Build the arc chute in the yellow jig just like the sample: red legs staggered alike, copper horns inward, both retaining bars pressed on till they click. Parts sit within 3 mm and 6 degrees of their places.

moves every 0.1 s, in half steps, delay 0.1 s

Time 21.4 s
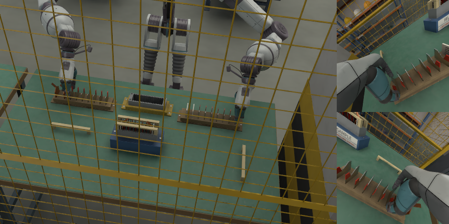C546 R398836611500600500483500401029t521524653i522591654m508555580e350777740 L602836578500600500515500599031t521478653i522408654m509446584e662802701

Lt500505500i500495500m500500501
Lt500507500i500493500m500500504
Lt500506500i499493500m500500506
Lm500500506
hold
Lm499500503
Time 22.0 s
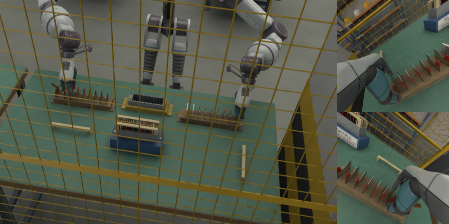C546 R398836611500600500483500401029t521524653i522591654m508555580e350777740 L602836578500600500514500599041t521485653i521400654m509446590e662802701

L500498500500502500500
L497496501
hold
L499500502
hold
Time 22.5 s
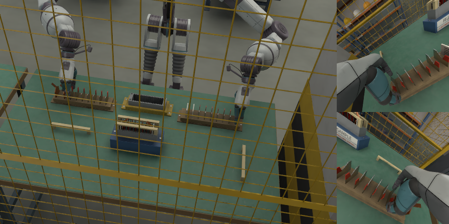C546 R398836611500600500483500401029t521524653i522591654m508555580e350777740 L601836578500600500515500599042t521486653i521400654m508446593e662802701

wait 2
Lt500496500i500504500
Lt500493500i501507500
Lt500490500i501510500
Lt500489500i501510500
Lt500498500i500502500m500500499
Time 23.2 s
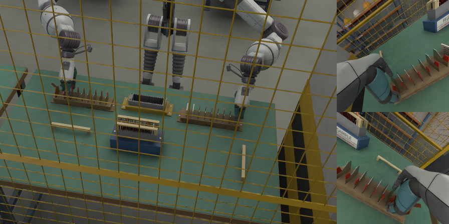C546 R398836611500600500483500401029t521524653i522591654m508555580e350777740 L601836578500600500515500599033t521480653i522406654m508446593e662802701

Lt500496499i500504499m501500496
Li500505499
Lt500494499i500506499m500500496
Lm500500496
Lm500500496
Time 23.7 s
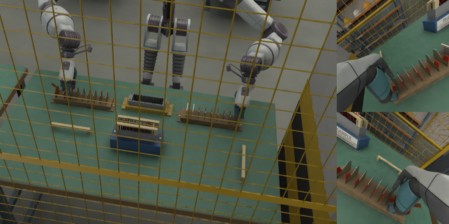C546 R398836611500600500483500401029t521524653i522591654m508555580e350777740 L601836578500600500515500599028t521476653i522409654m509446589e662802701

Lm500500496
Lt501494500i501506500m500500496
hold
L500494500m500500497
L499486502
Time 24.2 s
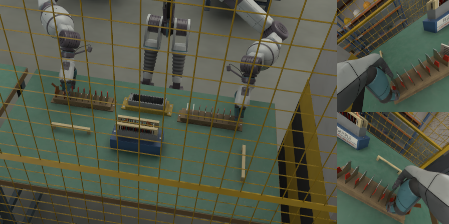C546 R398836611500600500483500401029t521524653i522591654m508555580e350777740 L601836578500600500515500599028t521476653i522409655m509446583e662802701

L499474502m500499498
L500460500
L500448500
L500442500
L497442501
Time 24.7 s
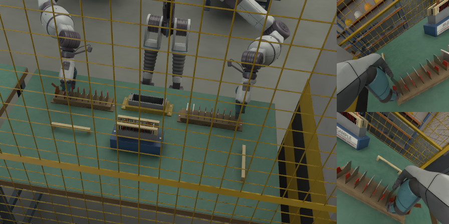C546 R398836611500600500483500401029t521524653i522591654m508555580e350777740 L601827578500600500515500599029t522476653i522409655m509445580e664798699

L496446500
L484456502
L467468508
L443482514
L423492519
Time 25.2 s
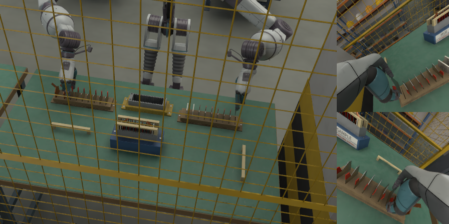C546 R398836611499600500483500401029t521524653i522591654m508555580e350777740 L597815579500600500515500599029t522476653i522409655m509445580e664795695

L407498521
L393500526
L381500528
L374500529
L367500531
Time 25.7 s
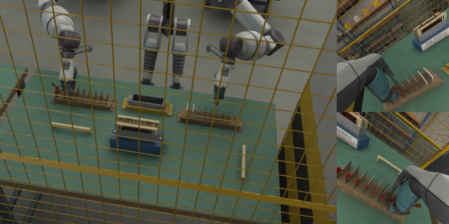C546 R398836611499600500483500401029t521524653i522591654m508555580e350777740 L572814585500600500515500599029t522476653i522409655m509445580e653804684

L364500532
L366500532
L369498531
L377498528
L384500526
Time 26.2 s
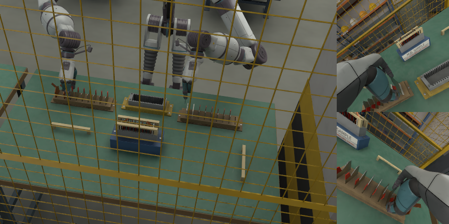C546 R398836611499600500483500401029t521524653i522591654m508555580e350777740 L536814593500600500515500599029t522476653i522409655m509445580e628817667

L397500525
L411500522497500501500
L429500515
L448504511
L469512507
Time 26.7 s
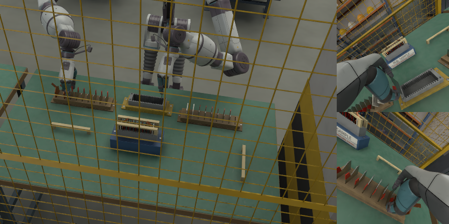C546 R398836611499600500483500401029t521524653i522591654m508555580e350777740 L509814599500600499515501599029t522476653i522409655m509445580e605822658

L488522504
L497526501
L502524501
L500518500
L500508500
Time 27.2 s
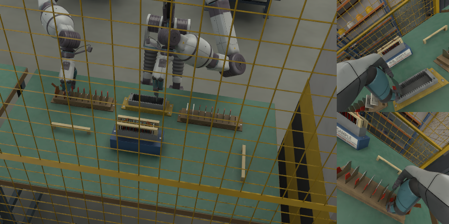C546 R398836611500600500483500401029t521524653i522591654m508555580e350777740 L505819600500600499515501599029t522476653i522409655m509445580e602825659

hold
hold
hold
hold
hold
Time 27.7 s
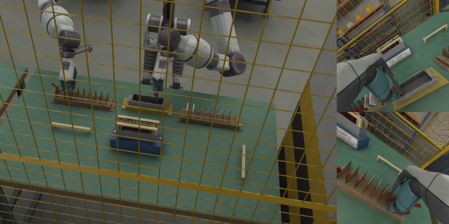C546 R398836611500600500483500401029t521524653i522591654m508555580e350777740 L505820600500600499515501599029t522476653i522409655m509445580e603825660

L502502501
L504504500502500501500
L506506500
L506508500
L504510501
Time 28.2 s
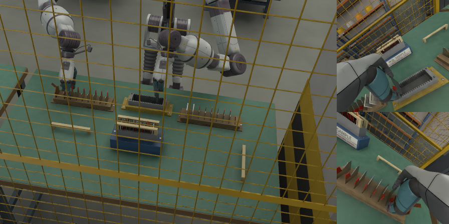C546 R398836611500600500483500401029t521524653i522591654m508555580e350777740 L506821601499600500515501599029t522476653i522409655m509445580e603825661

hold
L500504500
hold
hold
hold
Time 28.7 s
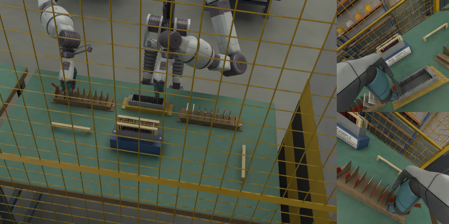C546 R398836611500600500483500401029t521524653i522591654m508555580e350777740 L507822601499600500515501599029t522476653i522409655m509445580e604826662

L500502500e506496500
L499504502e506496500
L500506500
L500508500
L500508500
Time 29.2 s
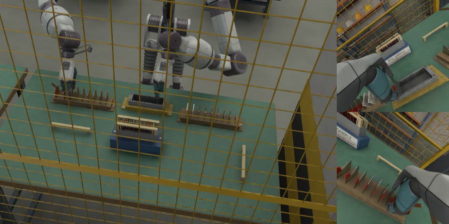C546 R398836611500600500483500401029t521524653i522591654m508555580e350777740 L507823601499600500515500599029t522476653i522409655m509445580e605825662

L500510500
L500516500
L500522500
L500528500
L500530500
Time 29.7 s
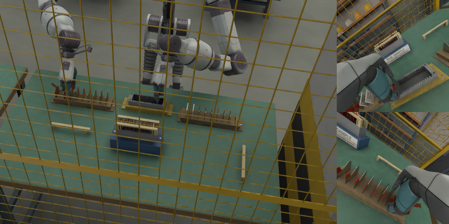C546 R398836611500600500483500401029t521524653i522591654m508555580e350777740 L507828601499600500515500599028t522476653i522409655m509445580e606827664

L500528500
L500522500
L500516500
L500512500
hold
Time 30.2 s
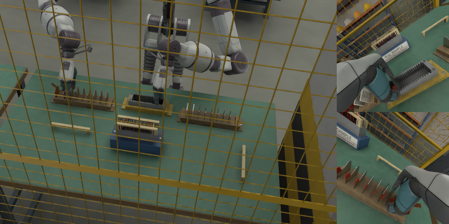C546 R398836611500600500483500401029t521524653i522591654m508555580e350777740 L507834601499600500515501599029t522476653i522409655m509445580e607828667

hold
hold
hold
R501500503 Lt500497500i500503500
R501498503 L500498500t500499500i500501500
R501490503 L500488500t500501500i500499500
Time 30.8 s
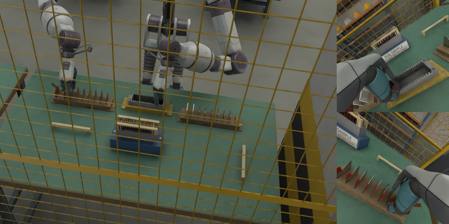C546 R398836611500600500483500401029t521524653i522591654m508555580e350777740 L507834601499600500515501599029t522476654i522409655m509445580e608829668

R502480501 L500474500
R500466500 L502462501t500501500i500499500
R500454500 L504460500t500501500i500499500
R500444500 L517470496t500505500i500495500m500500501e512486486
R500440500 L530484490t500508500i500492500m500501506
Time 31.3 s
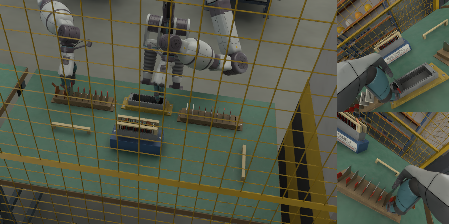C546 R398828611500600500483500401029t521524653i522591654m508555580e349774740 L507826601499600499515501599031t522478654i522407655m509445580e606827665

R503442499500498500500 L546496488m500500507
R507448499500494500500 L559500487m500500508
R520460497500482500500 L571500483m500500507
R536474497500470500500 L579500480
R554488494502456501500 L587500477m500500503
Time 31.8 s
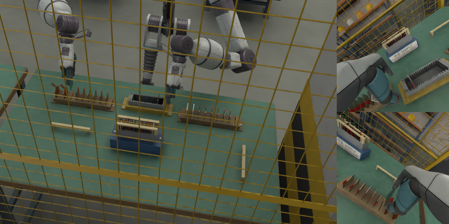C546 R401815611499600499493499400029t521524653i522591654m508555580e347770739 L522825597499600499515501599042t522486654i522399655m509446591e618824667

R569496493503442499500 L594500475e581466535
R584500491501430498500 L598500475m500500501e585460536
R592502490501420498500 L603502475
R604502488501410498500 L605502475
R614500485501404498500 L606498473
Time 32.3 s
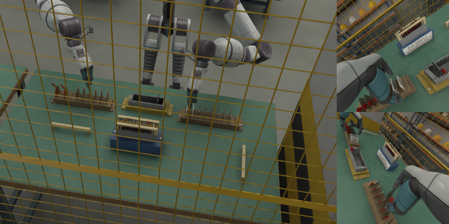C546 R422814609499600500552500415029t521524653i522591654m508555580e350776730 L549826590499600500515501599043t522486654i522399655m509446593e639815677

R620502486501398498500 L604502473
R624502485501394498500 L601502474
R629500485503392499500 L596500476
R629500485502392501500 L589500478
R629500485502392501500 L582502479
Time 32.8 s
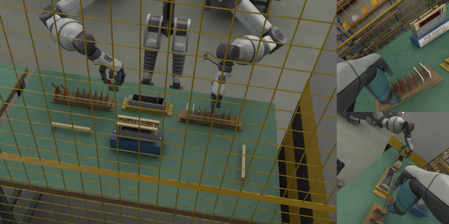C546 R455814606501600499600499495029t521524653i522591654m508555580e367790697 L575825584500600500515500599043t522486654i522399655m509446593e656803688

R626500486504396501500 L574500482500500500500
R620500486504400501500e623478362 L562500486
R613500487504406501500e604436371 L548502489
R601498489501414503500e587410386 L533510492
R590498491501424503500e583404402 L519522495
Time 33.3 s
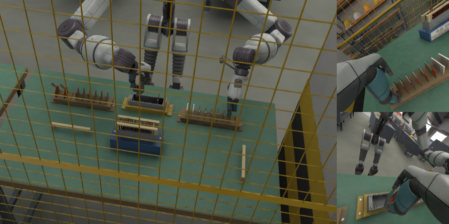C546 R487814602502600501564498577029t521524653i522591654m508555580e397786660 L592826579500600500515500599043t522486654i522399655m509446593e665794695

R574500493502438501500e576414423 L509534499
R561502494500450500500e566428443 L502540501
R543502496500464500500e550450462 L497536501
R525502497500478500500e533470477 L497528501
R509502499500490500500e515486489 L498512499
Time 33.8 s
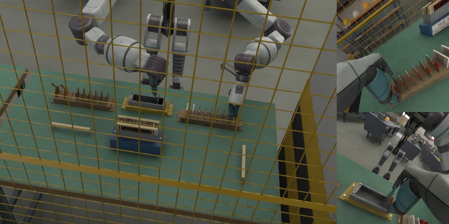C546 R503815600501600503520497598029t521524653i522591654m508555580e416766641 L594835579500600500515500599043t522486654i522399655m509446593e664796698

R502500501
hold
hold
hold
hold
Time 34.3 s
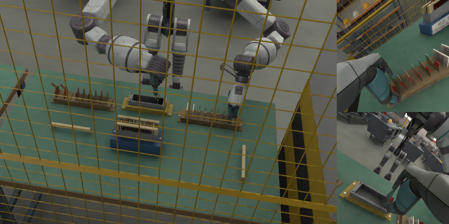C546 R504815600501600502517497598029t521524653i522591654m508555580e417764639 L594836579500600500515500599043t522486654i522399655m509446593e664797698

hold
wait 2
R501504503e499492497
R504510506499498502500e499486497
R503516508e499488497
R503520508e499492497
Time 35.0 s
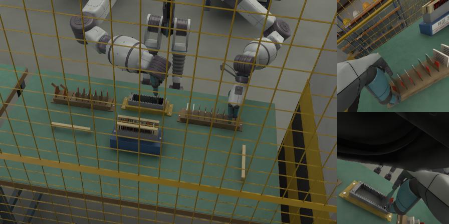C546 R504816601500600502517498599029t521524653i522591654m508555580e417762639 L594836579500600500515500599043t522486654i522399655m509446593e664797698

R500526504502500501500
R499524502 L500500500
R500520500
R500512500
R500506500
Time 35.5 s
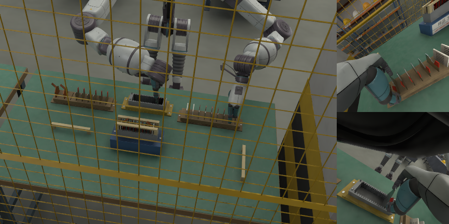C546 R504822602500600503517497599029t521524653i522591654m508555580e418763639 L594836579500600500515500599043t522486654i522399655m509446593e664797698

hold
hold
hold
R498502499 Lt500497500i500503500
R498504499 Lt500493500i500507500
R498506499 Lt500490500i500510500
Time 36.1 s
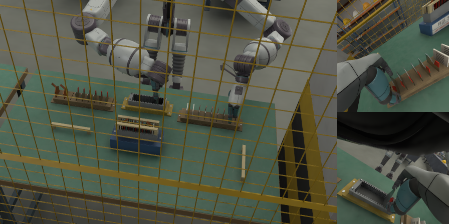C546 R504823602500600503517497599029t521524653i522591654m508555580e418764639 L594836579500600500515500599041t522485654i522401655m509446593e664797698

R500504500 Lt500489500i501511500
R500508500 Lt500491500i500505500
R500512500 Lt500501500
R500518500e502502501 Lt500498499i500505499m500500498
R502522501e502502501 Lt501496499i501508499m500501496
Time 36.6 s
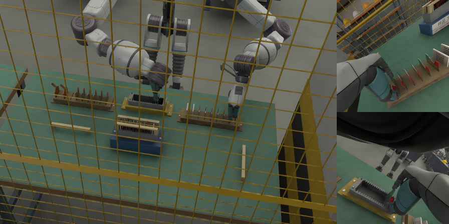C546 R504826602500600503517497599029t521524653i522591654m508555580e418765639 L594836579500600500515500599029t521477654i522408655m509446593e664797698

R500526500 Li501507499
R500530500 Lt501492499i501508499m500500496
R500526500 Lt500492499m500500496
R500522500 Lm500500496
R500516500 Lm500500496
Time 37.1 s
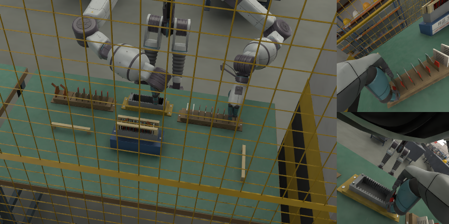C546 R504833602500600503517497599029t521524653i522591654m508555580e419768640 L594836579500600500515500599028t522477653i522410655m509446586e664797698

R500510500
R500504500 Lm500500496
hold
hold
Rt501504500i500496500 L500492500m500498498
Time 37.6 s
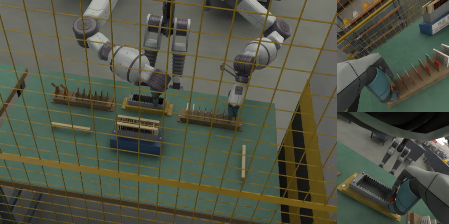C546 R504835602500600503517497599029t521524653i522591654m508555580e419769640 L594836579500600500515500599028t521477653i522410655m509446581e664797698

Rt500502500i500499500 L500480500
R500488500t500499500i500501500 L501464498
R499474502 L501452498
R499460502500502500500t500499500 L500444500
R497458501500506500500t500499500i500501500e487476499 L499444502
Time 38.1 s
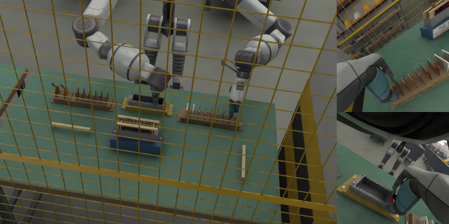C546 R504831602499600503517497599031t521522653i522593654m508555580e419768640 L594827579500600500515501599029t521477653i522410655m509444579e665794697

R489468500500516500500t500497500i500503500 L497444501
R478484500500530500500t500493500i500507500m500499506 L493450501
R467498502501546498500t500493500i500507500m500500507 L476462506
R457498500499558497500m500500507e420508543 L460474508
R448498501498570499500i500503500m500500507e404504556 L441486513
